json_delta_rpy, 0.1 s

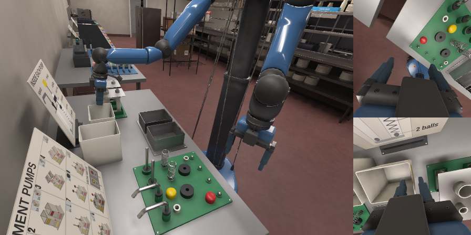R 624 -446 161, 13 -8 -99, -49 -87 0, 34. L 601 279 221, 0 0 -100, 0 -100 0, 94. Base. Camera 1070 318 589, -72 -46 -52, -59 81 9

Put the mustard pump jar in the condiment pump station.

{"right": {"position": {"x": -0.3, "y": -0.4, "z": -6.9}}}
